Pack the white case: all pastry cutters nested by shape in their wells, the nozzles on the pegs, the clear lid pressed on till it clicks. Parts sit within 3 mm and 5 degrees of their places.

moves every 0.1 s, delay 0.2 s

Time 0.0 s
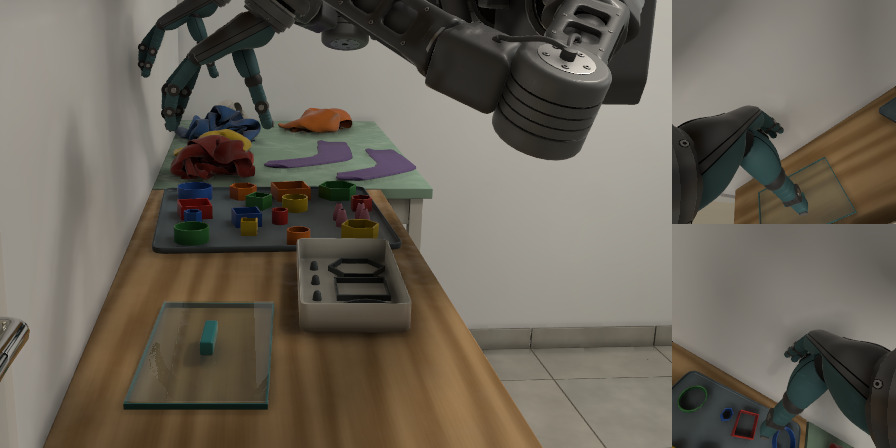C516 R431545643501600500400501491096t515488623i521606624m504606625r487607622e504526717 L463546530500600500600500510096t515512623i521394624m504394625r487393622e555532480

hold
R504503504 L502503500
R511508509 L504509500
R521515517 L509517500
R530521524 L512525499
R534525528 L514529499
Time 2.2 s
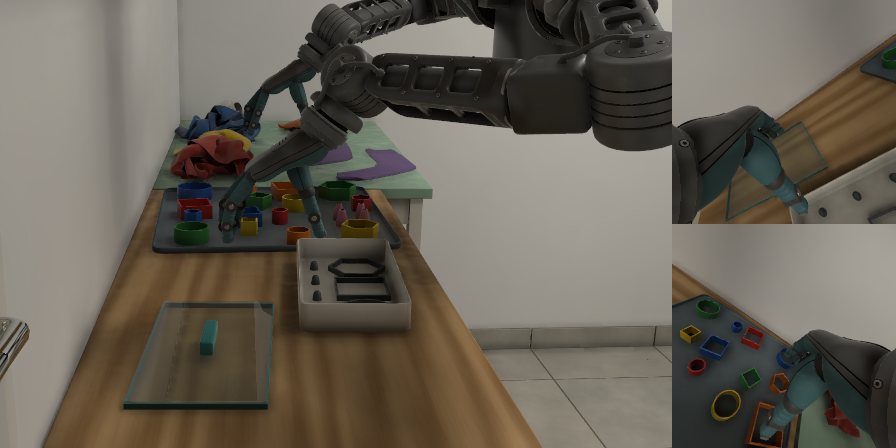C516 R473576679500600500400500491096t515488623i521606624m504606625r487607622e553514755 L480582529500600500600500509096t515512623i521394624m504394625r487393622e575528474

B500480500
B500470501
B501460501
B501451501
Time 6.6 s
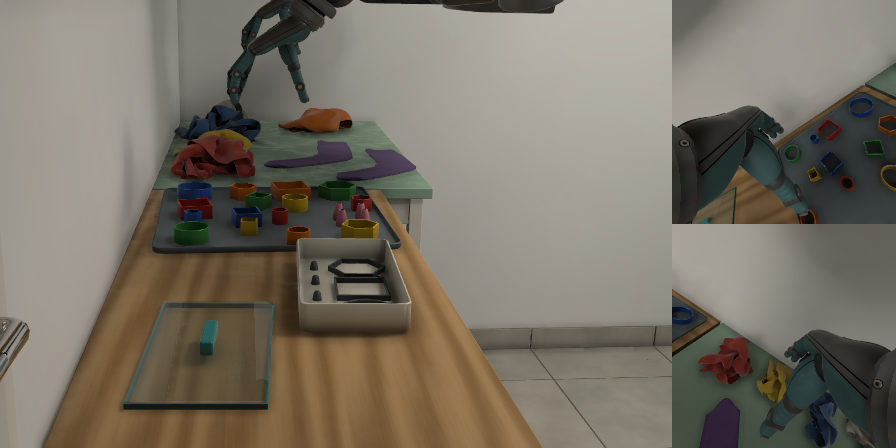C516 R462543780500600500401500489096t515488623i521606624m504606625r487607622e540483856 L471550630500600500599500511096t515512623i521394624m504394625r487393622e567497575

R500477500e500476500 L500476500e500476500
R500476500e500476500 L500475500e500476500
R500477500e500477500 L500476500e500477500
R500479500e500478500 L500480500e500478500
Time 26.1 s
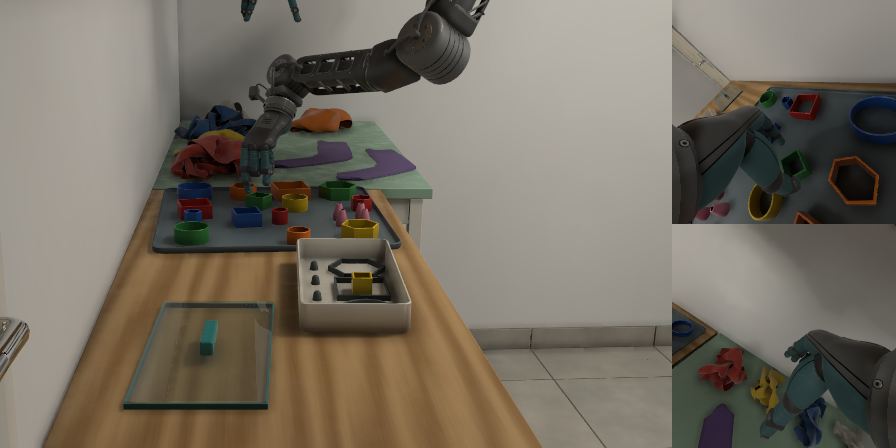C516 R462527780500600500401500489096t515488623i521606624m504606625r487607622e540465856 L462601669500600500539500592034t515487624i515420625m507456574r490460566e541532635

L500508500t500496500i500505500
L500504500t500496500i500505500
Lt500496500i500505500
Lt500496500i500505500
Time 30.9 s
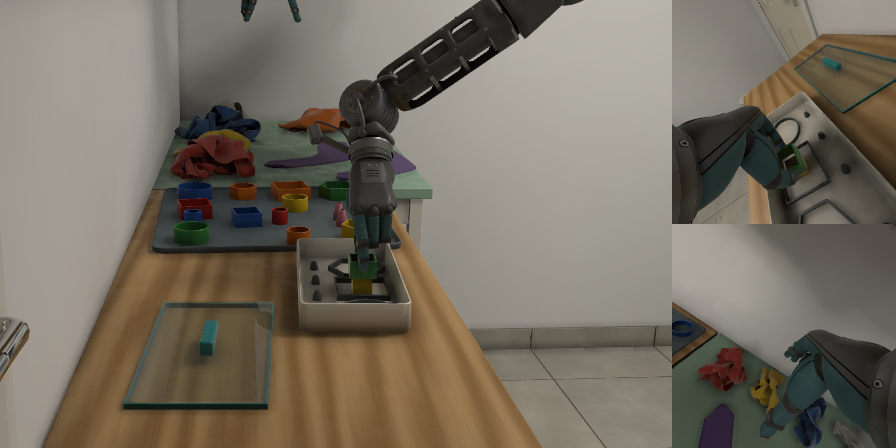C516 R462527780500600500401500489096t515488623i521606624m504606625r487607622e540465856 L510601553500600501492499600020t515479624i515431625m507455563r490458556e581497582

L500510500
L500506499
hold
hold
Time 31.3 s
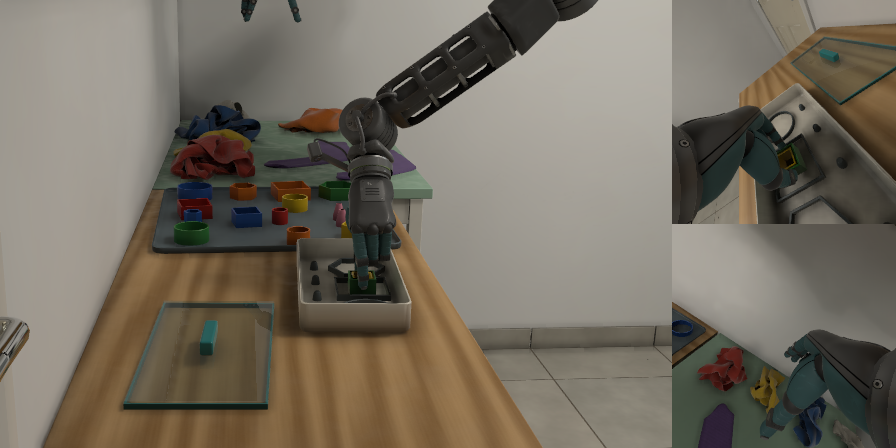C516 R462527780500600500401500489096t515488623i521606624m504606625r487607622e540465856 L510605553500600500492500600020t515479624i515431625m507455563r490458556e580501584

hold
L500500500
hold
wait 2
L500500500
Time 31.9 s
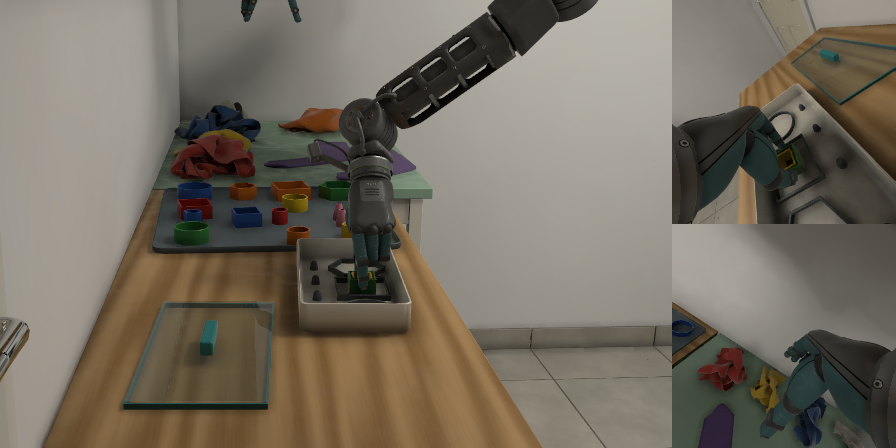C516 R462527780500600500401500489096t515488623i521606624m504606625r487607622e540465856 L510605552500600500492500600020t515479624i515432625m507455563r490458556e580501584

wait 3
L500501500t501486498i502513497r500499500
Lt500496499i500504499r500499500
Lt500501500i500499500r500501500
L500500500t500503500i500496500r500501500
Lt500505500i500493500m500500501
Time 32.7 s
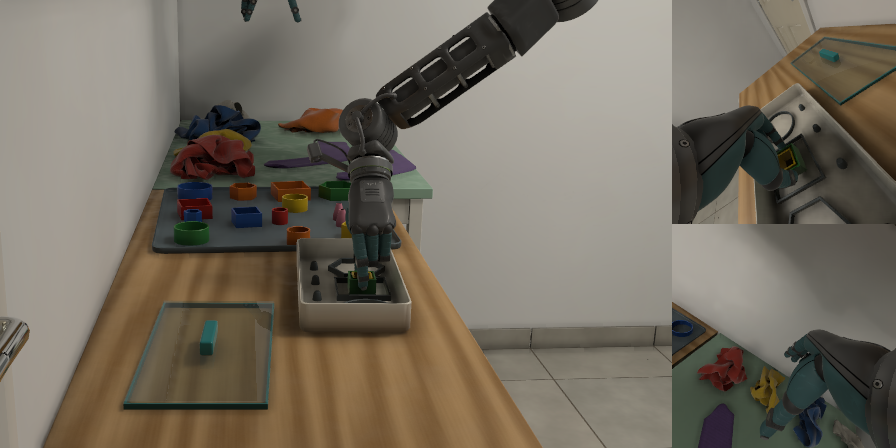C516 R462527780500600500401500489096t515488623i521606624m504606625r487607622e540465856 L510605552500600500492500600022t515480624i514431625m507455563r490457556e580501584

L500497500t500518500i500479500m500501505r500501505
L501488499t500514500i500483500m500501506
L499477501t500509500m500500506r500500507
L492471513500498500500t500501500m499500506r500501505
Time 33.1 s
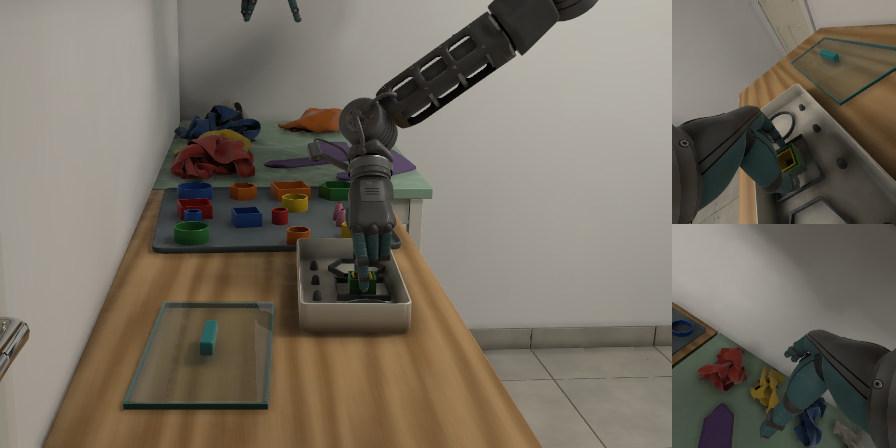C516 R462527780500600500401500489096t515488623i521606624m504606625r487607622e540465856 L510605553500600500492500600040t515491624i514417626m507456566r490459559e580501584

L485473528500497500500m499500505r500501504
L478482540500496500500m500500504
L475493546500496500500i500501500m500500502r500500501
L473499549500496500500
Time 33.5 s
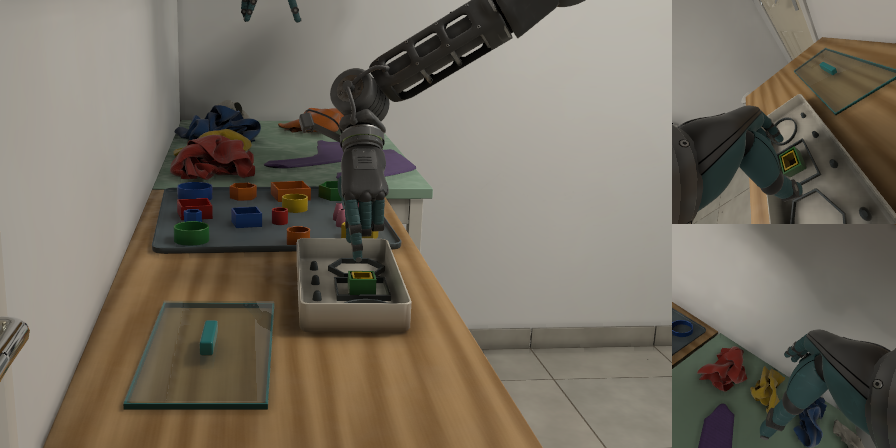C516 R462527780500600500401500489096t515488623i521606624m504606625r487607622e540465856 L506594559500600500490500599047t515495624i514411625m506456573r490460565e581496581

L472501549500496500500e479531520
L472500548500496500500
L473500548500496500500
L473500549500496500500
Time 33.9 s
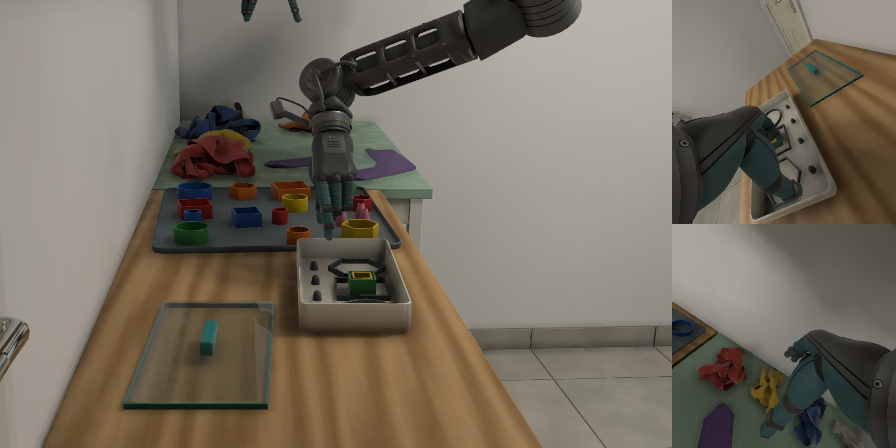C516 R462527780500600500401500489096t515488623i521606624m504606625r487607622e540465856 L495593578500600500484500599046t515495624i514412625m506456574r490460566e574507588

L474501549500496500500
L473500548500496500500
L473500548500496500500e469517531
L473500548500496500500e467514532
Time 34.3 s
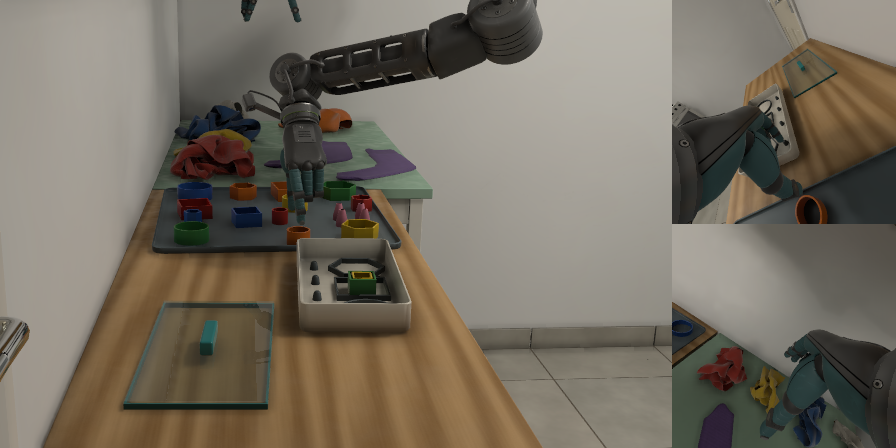C516 R462527780500600500401500489096t515488623i521606624m504606625r487607622e540466856 L483593598500600500478500598046t515495624i514412625m506456574r490460566e564518598

L473499548500496500500e468512534
L474500548500496500500e468511536
L473500548500496501500
L473503548500496501500
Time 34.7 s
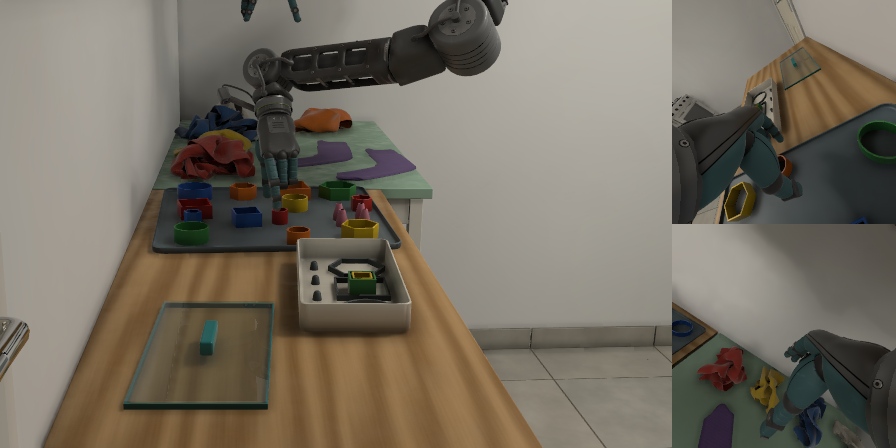C516 R462527780500600500401500489096t515488623i521606624m504606625r487607622e540465856 L470593620500600500472500596046t515495624i514412625m506456574r490460566e547526615

L475506546500496500500
L482513534500497500500
L489517519500497500500
L497514507
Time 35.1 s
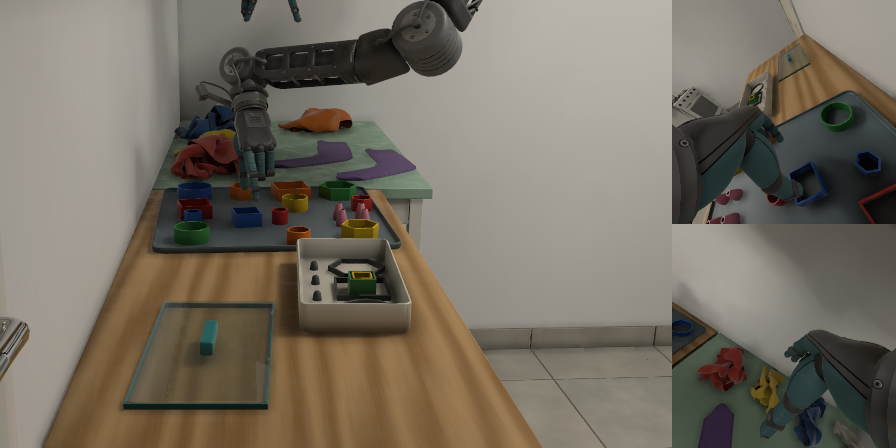C516 R462527780500600500401500489096t515488623i521606624m504606625r487607622e540465856 L461595636500600500467500594046t515495624i514412625m506456574r490460566e537527627

hold
hold
hold
L502504500500503500500t500495500i500504500
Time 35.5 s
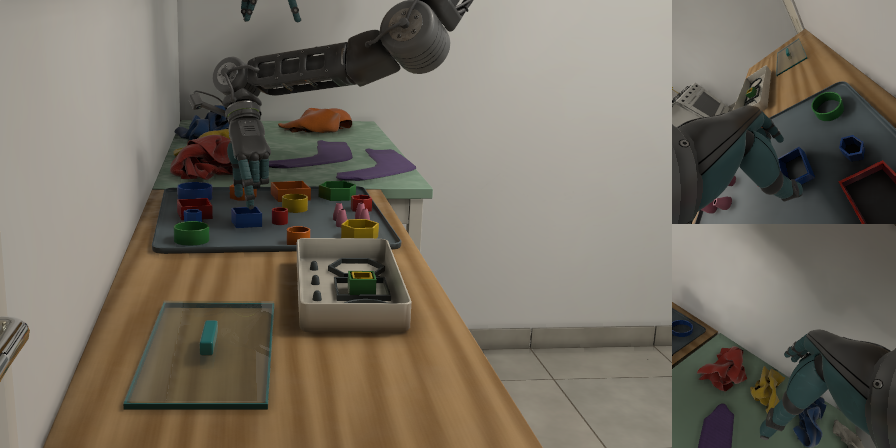C516 R462527780500600500401500489096t515488623i521606624m504606625r487607622e540465856 L459599639500600500465500594046t515495624i514412625m506456574r490460566e533527634

L503509502500506500500
L503513501500505500500i500505500
L501514500t500496500i500505500
L500512500t500496500i500505500
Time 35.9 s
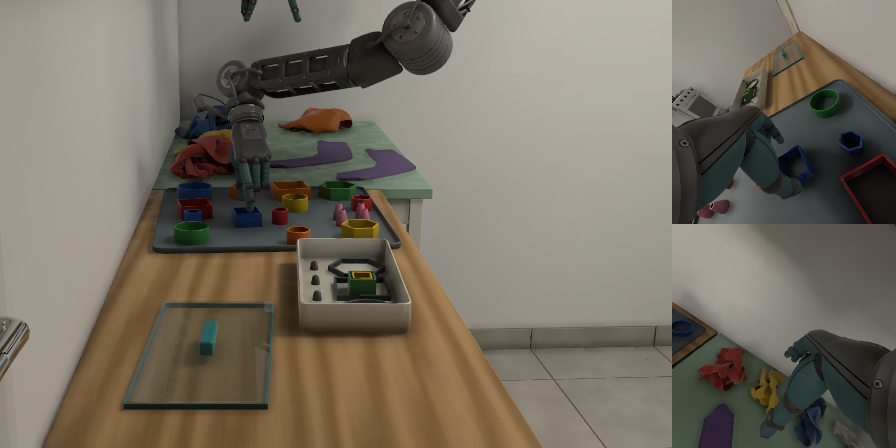C516 R462527780500600500401500489096t515488623i521606624m504606625r487607622e540465856 L460601639500600500470500595041t515491624i515415625m506456574r490460566e534528634

L500508501i500505500
Lt500497500i500505500
L500501500t500497500i500505500
Lt500496500i500505500
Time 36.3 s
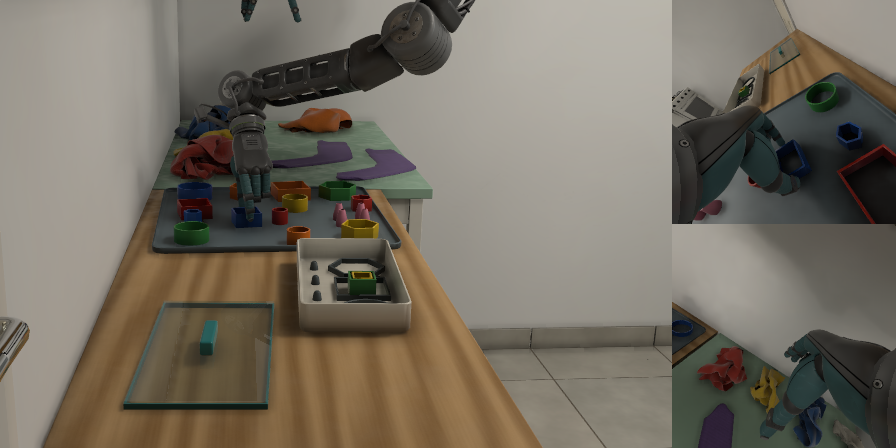C516 R462527780500600500401500489096t515488623i521606624m504606625r487607622e540465856 L460606640500600500470500595034t515487624i515421625m506456574r490460566e534528636

Lt500496500i500506500
Lt501499500i501502500
Lt501493499i501508499m500500499r500500499
Lt501485498i502515497m500500497r500500497
L500499500t501481497i502519496
L500489499m500500497r500500497
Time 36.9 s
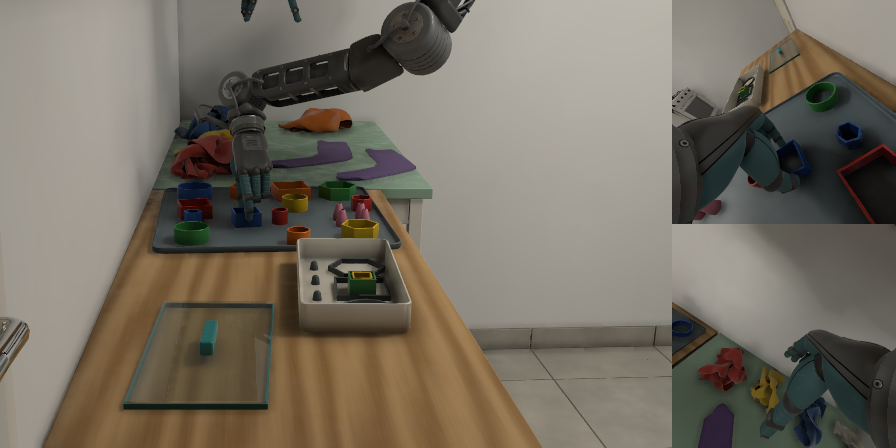C516 R462527780500600500401500489096t515488623i521606624m504606625r487607622e540465856 L460606640500600500470500595028t515484624i515426626m506456573r490460564e534528636

L501478498t501480496i502520495m500500497r500500497e504498485
L506469488500501500500m500500497
L512469477500503500500m500500497r500500497
L520479464500503500500m500500497r500499497
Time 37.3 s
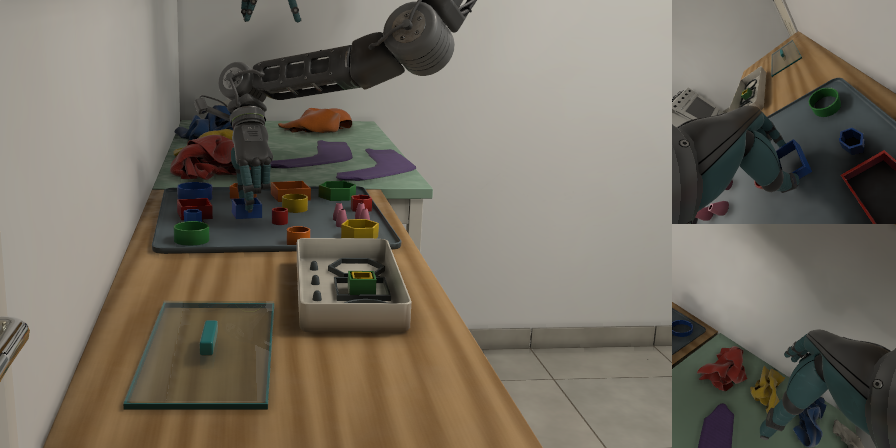C516 R462527780500600500401500489096t515488623i521606624m504606625r487607622e540465856 L461598638500600500471500596027t515484624i515427625m506456569r490460561e535528630

L525491456500503500500
L527498452500503499500m500500497r500499498
L527500451500504499500e531489461
L526501451500504500500e530485462
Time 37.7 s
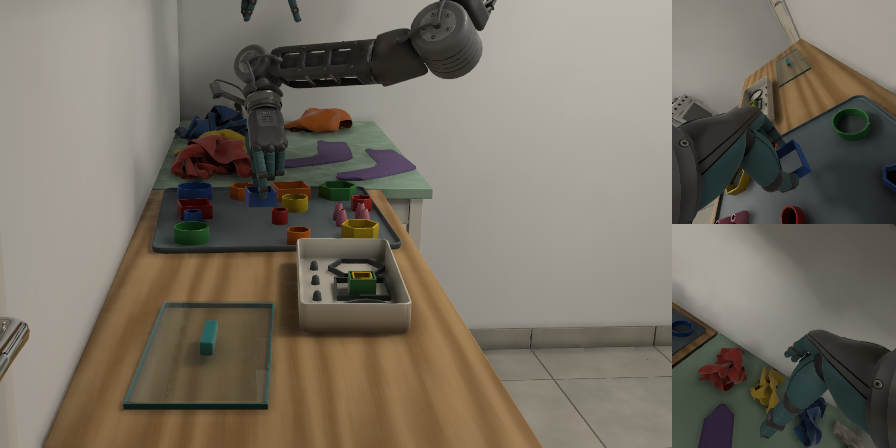C516 R462527780500600500401500489096t515488623i521606624m504606625r487607622e540465856 L469592624500600500475500597027t515484624i515427625m506456566r490459558e544527619

L526501451500503500500m500499498r500499499
L526500452500503500500
L526500452500503500500
L527500451500504500500
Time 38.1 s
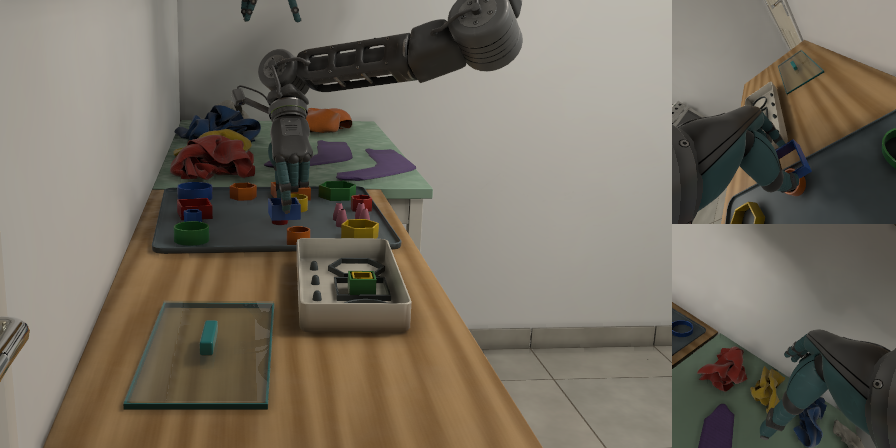C516 R462527780500600500401500489096t515488623i521606624m504606625r487607622e540465856 L482593602500600500480500598028t515484624i515427625m506455563r490458556e561520601

L527500451500504500500
L527500452500503499500e523471473
L526500452500503499500
L526500451500503500500
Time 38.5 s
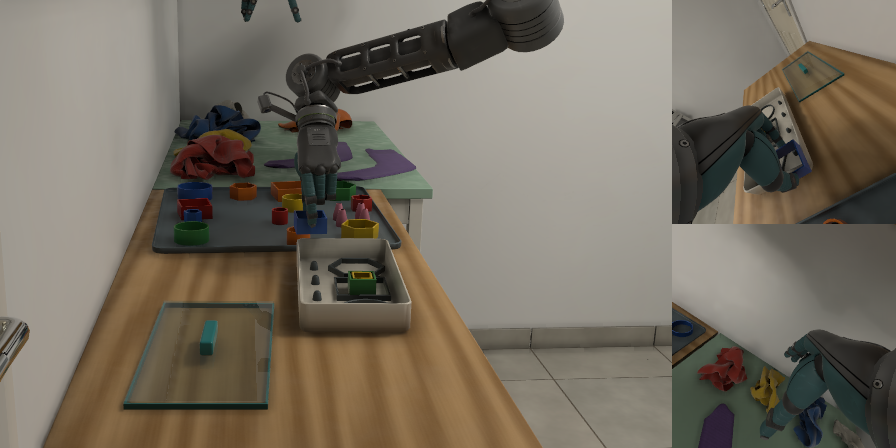C516 R462527780500600500401500489096t515488623i521606624m504606625r487607622e540465856 L493593583500600500485500599028t515484624i515427625m506455563r490458556e572510590

L527500451500503500500
L527501451500503500500
L525502454500504500500
L519506465
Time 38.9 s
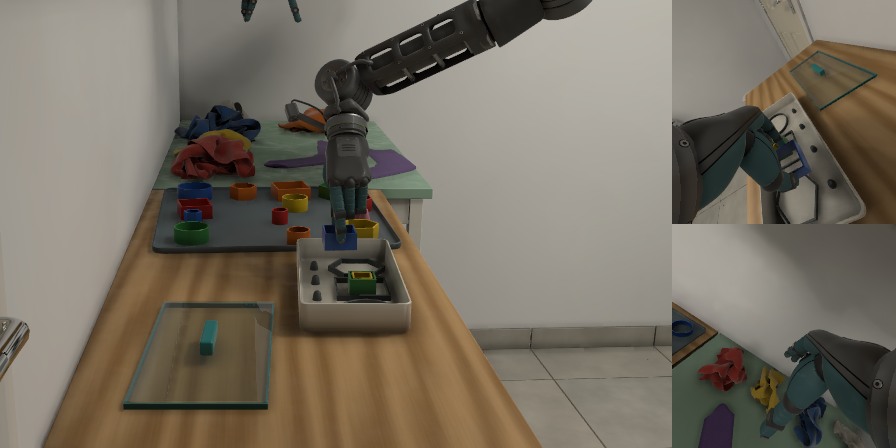C516 R462527780500600500401500489096t515488623i521606624m504606625r487607622e540465856 L503593566500600500489500599028t515484624i515427625m506455563r490458556e578500584

L513509478500502500500
L505507491
hold
L500500500
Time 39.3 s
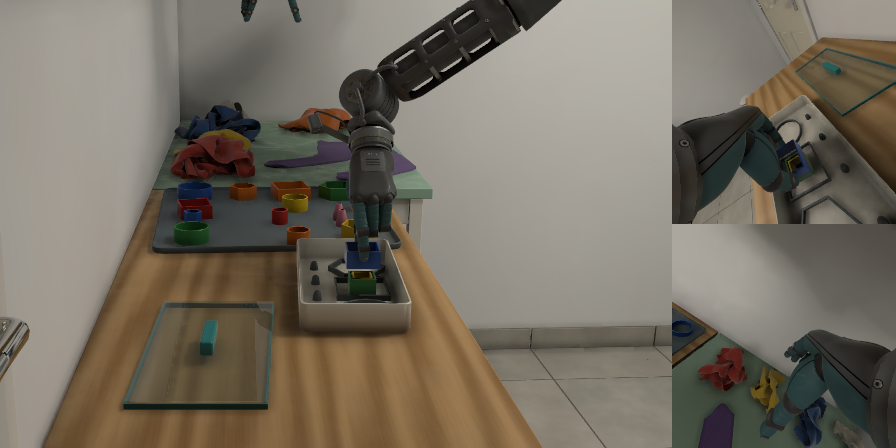C516 R462527780500600500401500489096t515488623i521606624m504606625r487607622e540465856 L510595553500600500493500600028t515484624i515427625m506455563r490458556e582493580

L500500500
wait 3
L499503499500499500500
L499507498
L499515499
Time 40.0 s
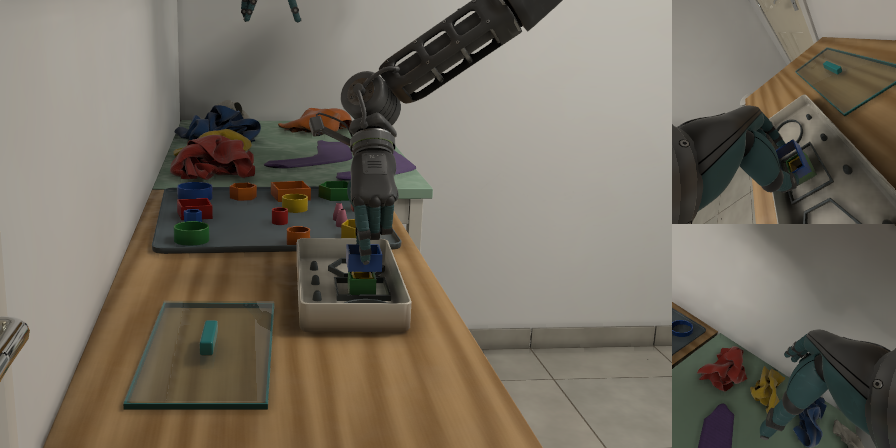C516 R462527780500600500401500489096t515488623i521606624m504606625r487607622e540465856 L510595553500600500493500600028t515484624i515427625m506455563r490458556e582493580

L500520500
L500520501
L500515500
L499509499
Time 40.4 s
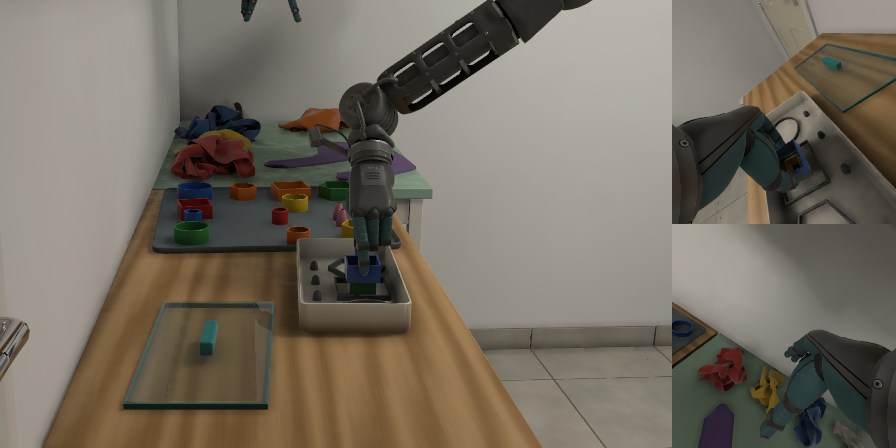C516 R462527780500600500401500489096t515488623i521606624m504606625r487607622e540465856 L510601552500600500492500600028t515484624i515427625m506455563r490458556e581498583

L500506500
hold
hold
L501500500e498497498
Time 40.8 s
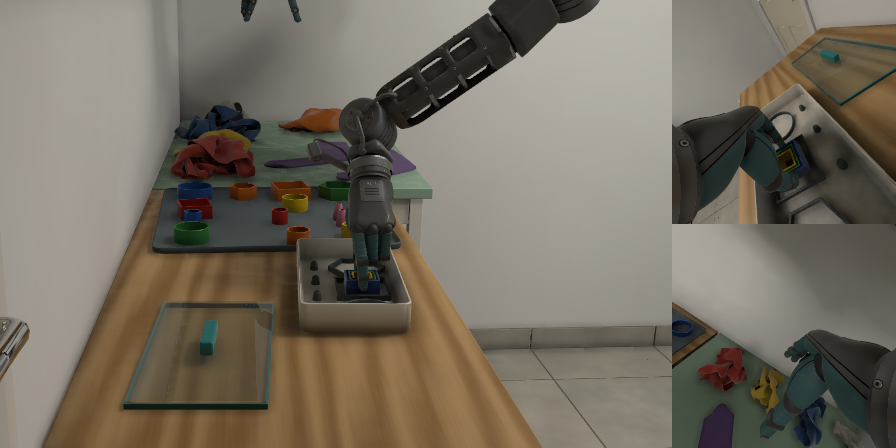C516 R462527780500600500401500489096t515488623i521606624m504606625r487607622e540465856 L510605552500600500492500600028t515484624i515427625m506455563r490458556e580502585

L501499500
hold
L500499501
L500500501
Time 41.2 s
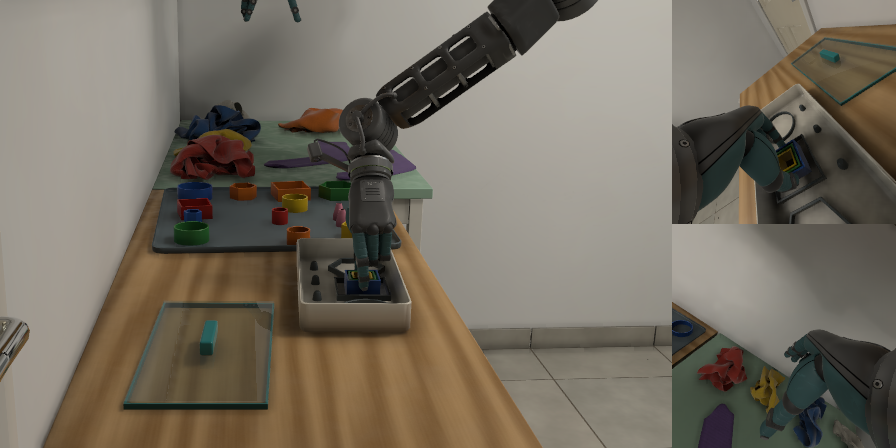C516 R462527780500600500401500489096t515488623i521606624m504606625r487607622e540465856 L510605552500600500492500600028t515484624i515427625m506455563r490458556e580501584

L500501501
L500502500
L500501500
hold
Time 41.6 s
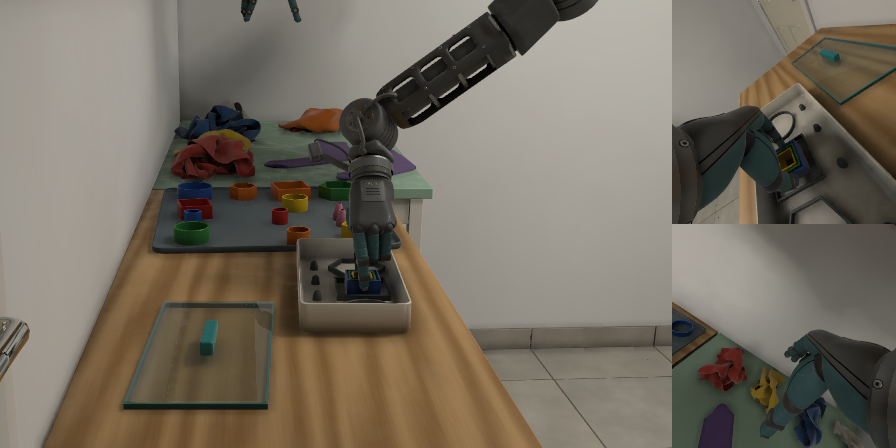C516 R462527780500600500401500489096t515488623i521606624m504606625r487607622e540465856 L510605553500600500492500600028t515484624i515427625m506455563r490458556e580501584

hold
Lt500490499i501510499
Lt499500500i500501500
L500500500t500502500i500498500
Lt500504500i500496500
L500499500t500510500i500488500m500501503r500501502
L500497500t501517500i501480500m500501506r500501505
L500487500t501512500i501485500r500501505
L499477502500501500500t501506500m500500506r500501506
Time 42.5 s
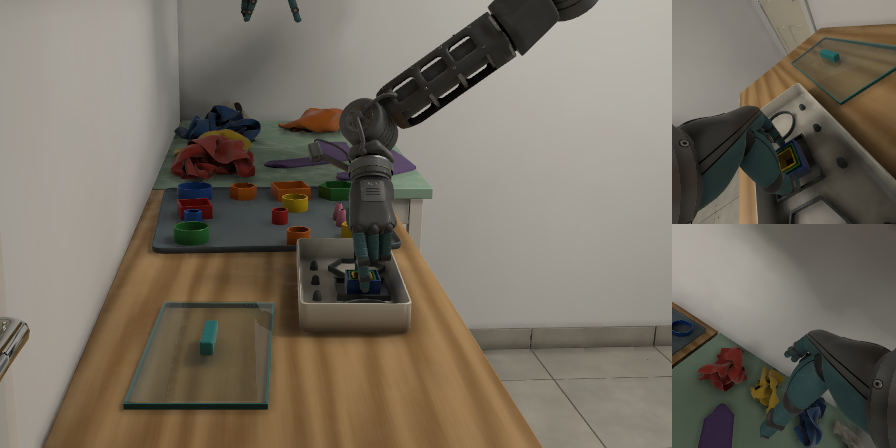C516 R462527780500600500401500489096t515488623i521606624m504606625r487607622e540465856 L510605553500600500492500600045t514495625i514414626m506456565r490459558e580501584

L491472513500506500500m500500506r500501505
L481474526500512500500t500499500
L473483538501515500500m500500503r500500502
L469493543501516500500
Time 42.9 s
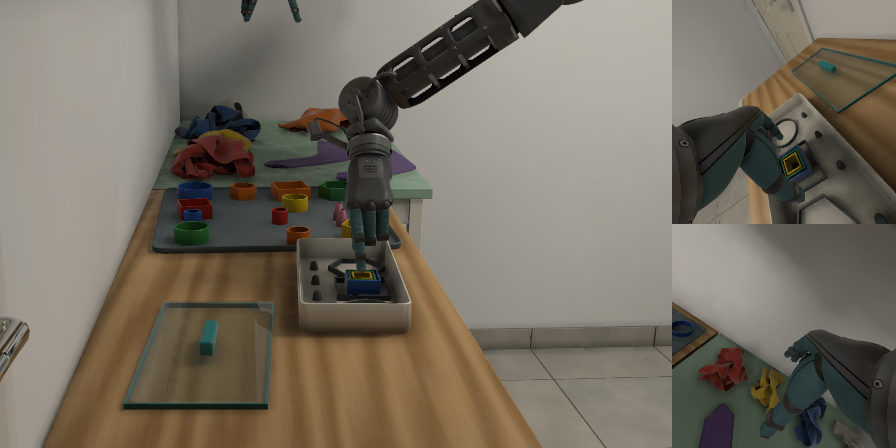C516 R462527779500600500401500489096t515488623i521606624m504606625r487607622e540465856 L506595558500600500500500600054t515501624i515406626m506457573r490460565e581494581

L467499546500516500500
L467500547500516500500
L467500546500516500500e485520511
L468500545500516500500
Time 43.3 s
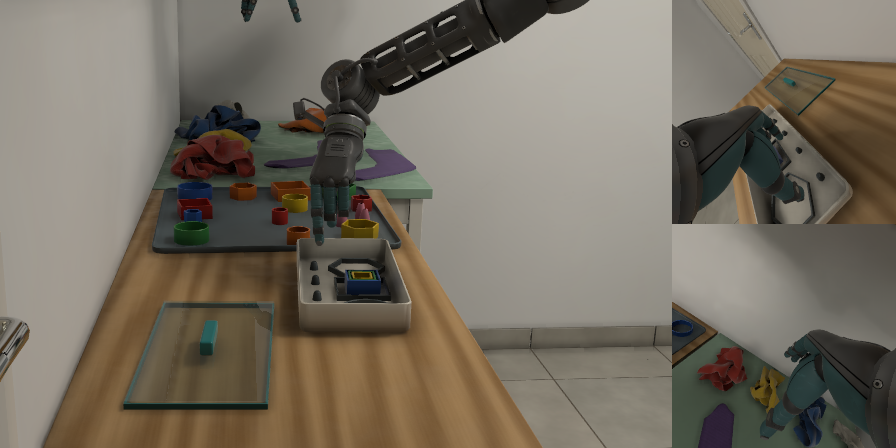C516 R462527780500600500401500489096t515488623i521606624m504606625r487607622e540465856 L495593573500600500520500598053t515500624i515406626m506457574r490460566e579498583

L467500545500516501500
L468500546501516501500
L468501546501516500500
L467500545500516500500
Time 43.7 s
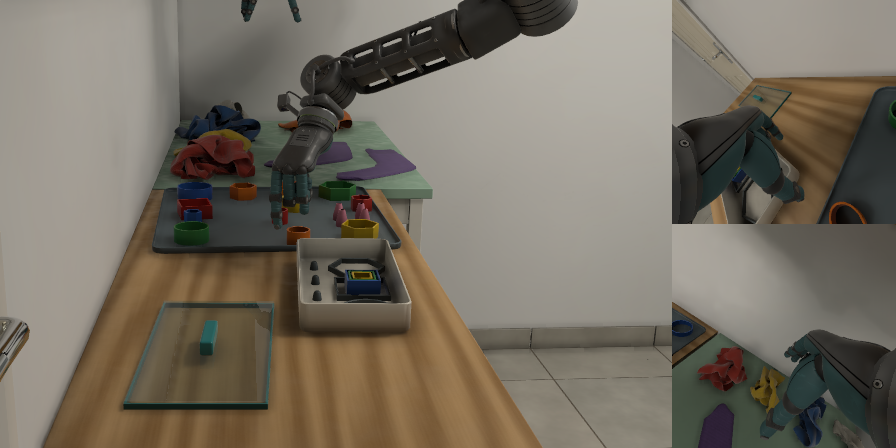C516 R462527780500600500401500489096t515488623i521606624m504606625r487607622e540466856 L479593593500600500544500590053t515500624i515406626m506457574r490460566e571509589

L467500545500516500500e477515517
L468500545500516500500e476512517
L468500544500516501500
L468500545500516501500
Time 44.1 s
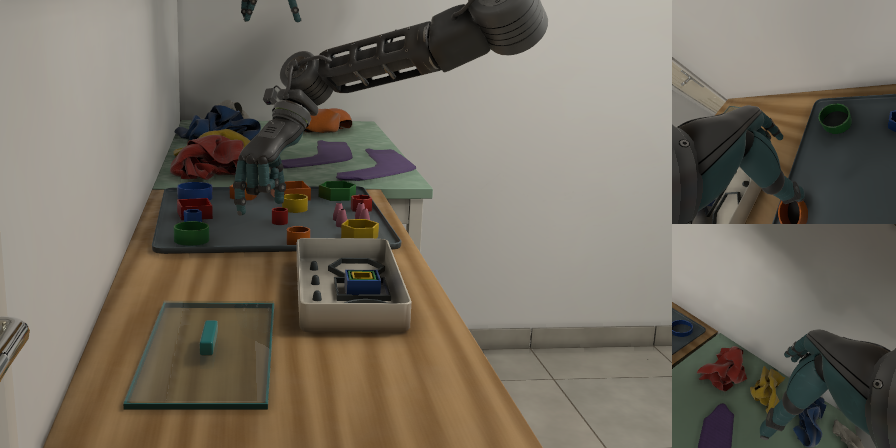C516 R462527780500600500401500489096t515488623i521606624m504606625r487607622e540465856 L466593611501600500563500578053t515500624i515406626m506457574r490460566e561515596

L468500546500516500500
L467499545500516500500
L467499545501516500500
L468500545501516501500e471504523
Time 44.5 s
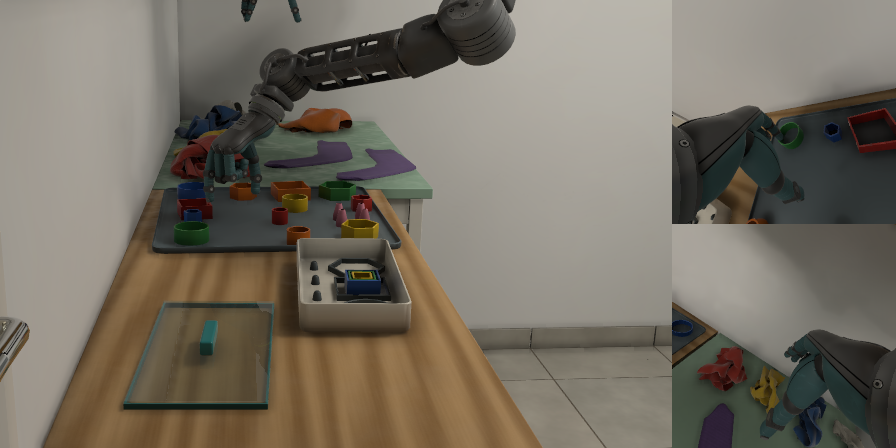C516 R462527780500600500401500489096t515488623i521606624m504606625r487607622e540465856 L453593627501600500577500564053t515500624i515406626m506457574r490460566e553519603

L468503545500516501500e470502525
L470506542500515500500
L478513532500512500500
L487517519500509500500
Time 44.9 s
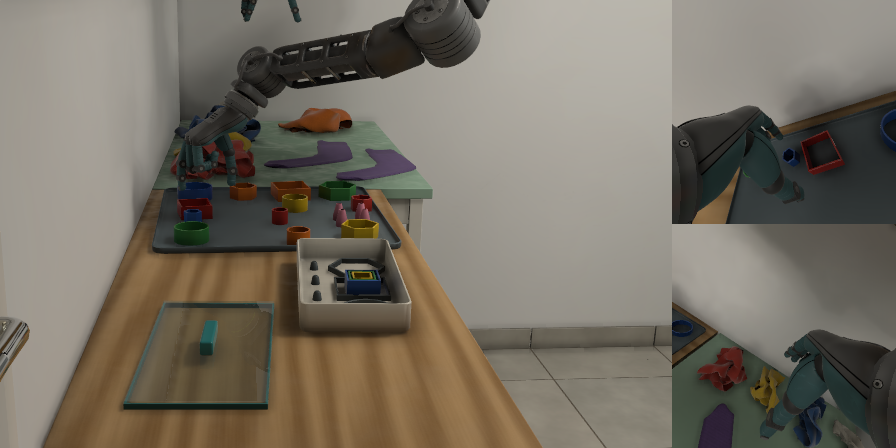C516 R462527780500600500401500489096t515488623i521606624m504606625r487607622e540465856 L438594647500600500590500543053t515500624i515406626m506457574r490460566e538522615

L496513507500505501500
L499505501
L500501499
hold
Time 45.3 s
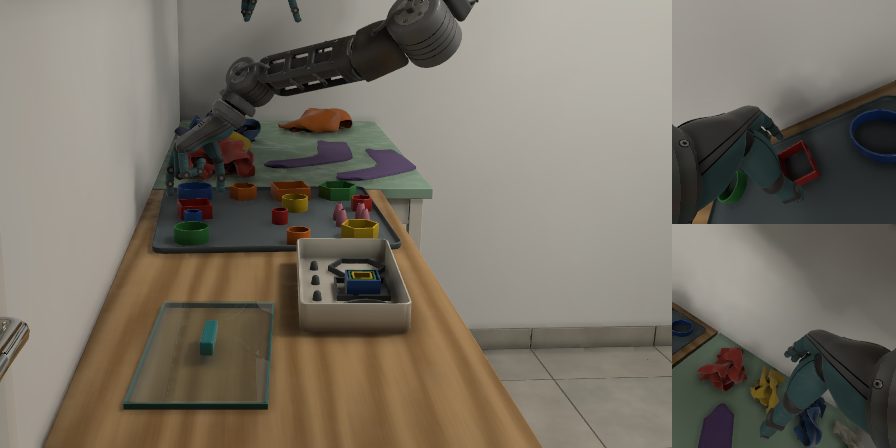C516 R462527780500600500401500489096t515488623i521606624m504606625r487607622e540465856 L434599652500600500594500535053t515500624i515406626m506457574r490460566e535522620

L500501500500501500500t500495500i500504500
L499505499500503500500
L498509498500504500500t500495500i500504500
L498512499500503500500t500495500i500504500
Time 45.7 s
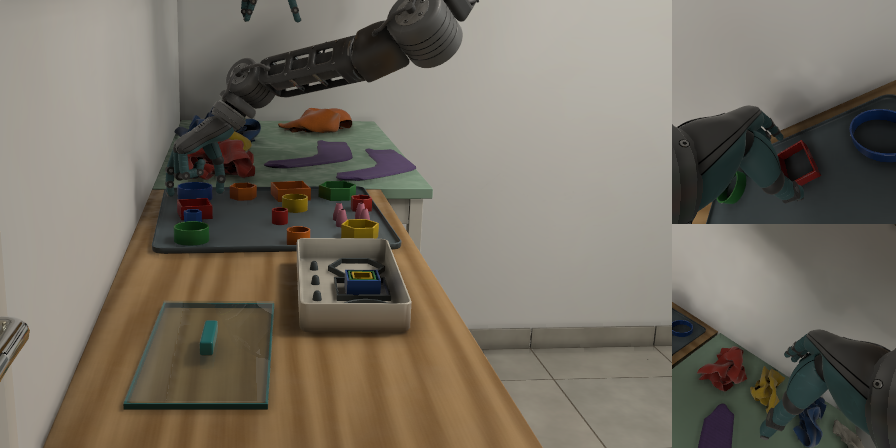C516 R462527780500600500401500489096t515488623i521606624m504606625r487607622e540465856 L434600651500600500594500533049t515497624i515409626m506457574r490460566e535522620

L499513500t500495500i500504500
L500511501t500496500i500504500
L500508501t500496500i500504500
Lt500496500i500504500
